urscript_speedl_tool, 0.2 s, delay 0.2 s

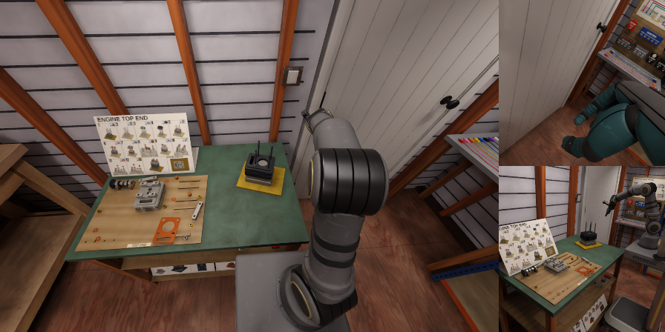R 293 476 536, -4 94 34, 96 -6 27, 10, tips 13 24 104, 13 55 105, 6 37 62. Base. Camera 744, 0 76 65, 100 0 0

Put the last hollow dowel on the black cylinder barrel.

speedl(in_tool([0.046, -0.128, -0.017, 0.23, 0.04, -0.58]), a=5)
rq_move(213)
set_thumb([0.000, -0.007, 0.002])
set_index([0.000, 0.005, 0.000])
set_middle([0.000, 0.000, 0.000])
set_base([0.000, 0.000, 0.00])
